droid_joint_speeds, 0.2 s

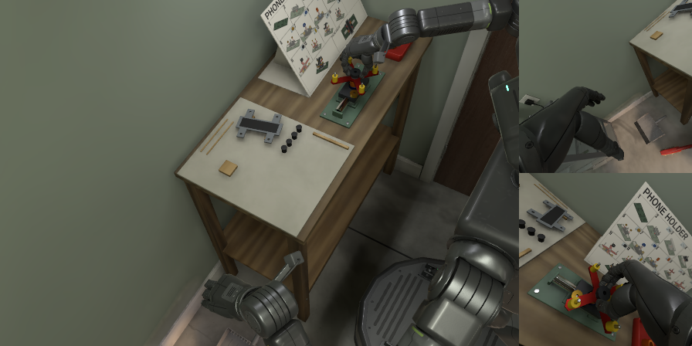R joints 102 69 -96 109 66 -59 44, 531 -318 921, 3 0 -100, 100 6 3, 23, tips 15 27 124, 24 64 126, 6 66 125, -10 40 61, -21 40 55. L joints 16 66 25 122 70 -98 20, 395 428 987, 0 0 -100, -100 0 0, 96, tips 15 12 123, 21 -106 124, 4 -106 125, -13 -107 122, -28 -104 102. Torso joints 227. Base. Camera 114 592 1926, 38 -40 -84, -82 -57 -10

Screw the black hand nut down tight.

[-0.05, -0.52, 0.06, 0.07, -0.67, -1.44, 2.24, 0.92, 0.000, 0.000, 0.000, 0.000, 0.000, 0.000, 0.000, 0.000, 0.000, 0.000, 0.000, -0.009, -0.001, 0.002, -0.005, 0.00, 0.00, 0.00, 0.00, 0.00, 0.00, 0.00, 0.00, 0.000, 0.000, 0.000, 0.000, 0.000, 0.000, 0.000, 0.000, 0.000, 0.000, 0.000, 0.000, 0.000, 0.000, 0.000, 0.000, 0.000, 0.000, 0.00]
